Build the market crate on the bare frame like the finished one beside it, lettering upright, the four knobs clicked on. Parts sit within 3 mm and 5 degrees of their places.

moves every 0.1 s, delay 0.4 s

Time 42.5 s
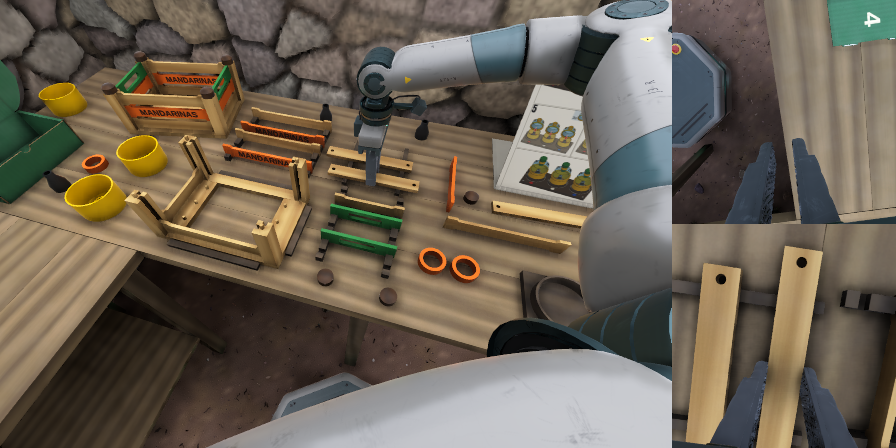C554 R524635385506600499472500404033e596545355 L371589276500600500404500528018e336543201 E482554

R455441478e464467507
R444455473e452473510
R435472468e444479511
R430484466
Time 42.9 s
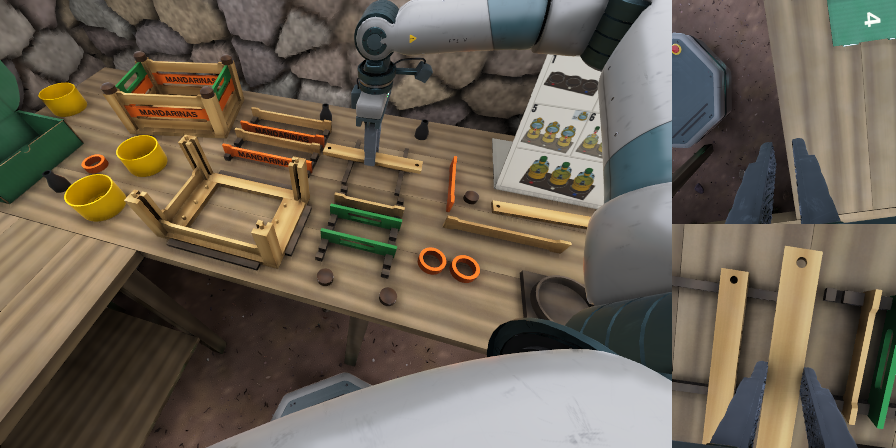C554 R519613383506600499472501404033e594534354 L371589276500600500404500528018e336543201 E482554

R428493465
R427496465
R427498465
R427499464
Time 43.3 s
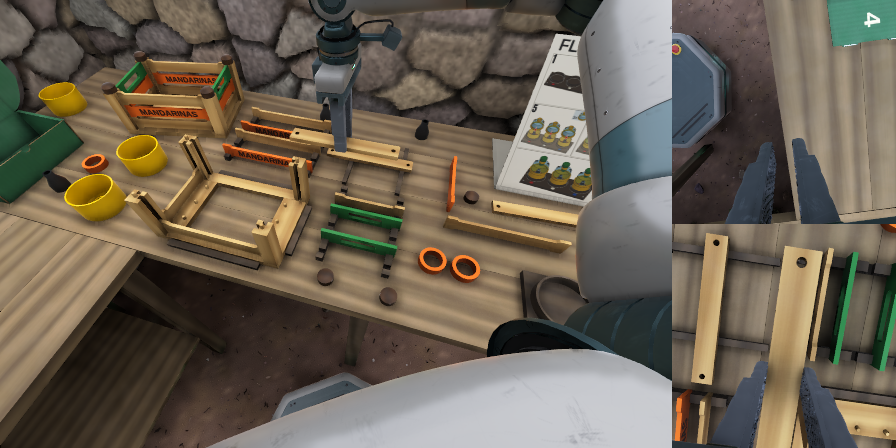C554 R498601373507600499472501404033e577525358 L371589276500600500404500528018e336543202 E482554

R427501464e426499496
R428505465e426501492
R431515466
R436527469
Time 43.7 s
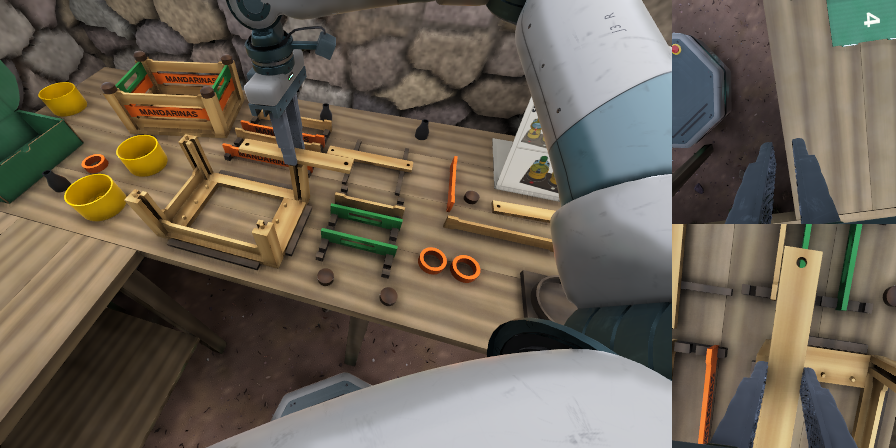C554 R473600362507600498472500404033e553524359 L371589276500600500404500528018e337543201 E482554

R447544474
R459555480
R475558487
R487553493
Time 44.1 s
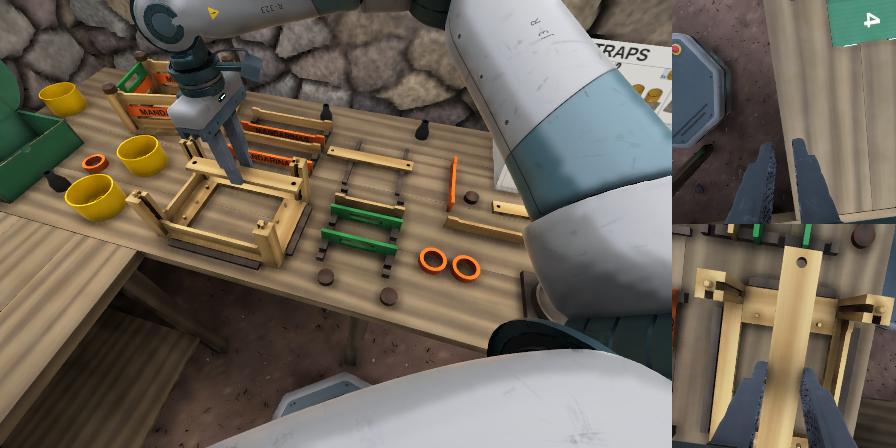C554 R449605350507600498472500404033e529526357 L371589276500600500404500528018e337543202 E482554

R496541497
R500527499
R501514499
hold
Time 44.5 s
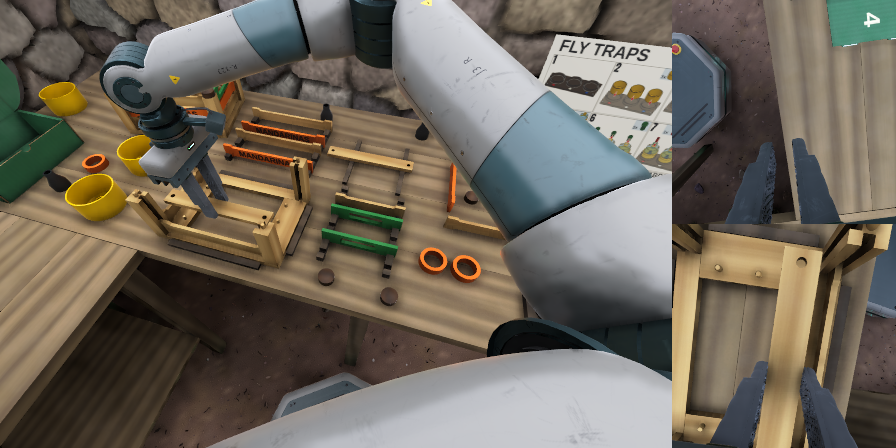C554 R438624345507600498472500404033e517538354 L371589276500600500404500528018e337543202 E482554

hold
hold
hold
R502502500
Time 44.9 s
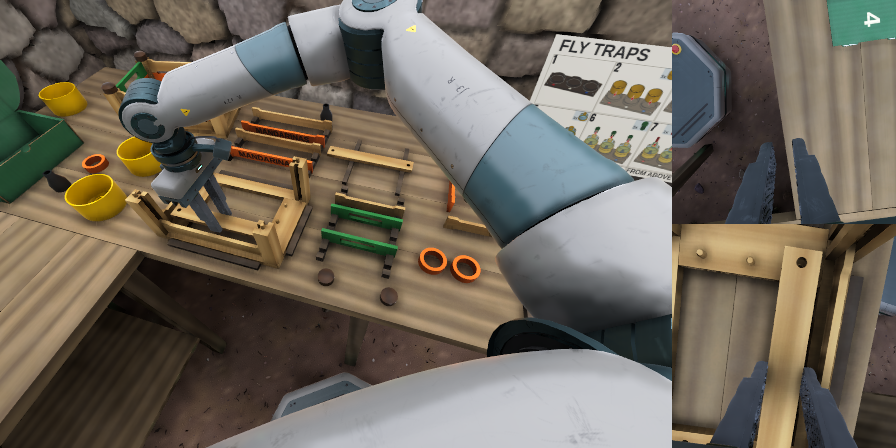C554 R437631345506600499472500404033e516542355 L371589276500600500404500528018e337543202 E482554

R502505500
R502507500
R501508500
R501508499
R501508499
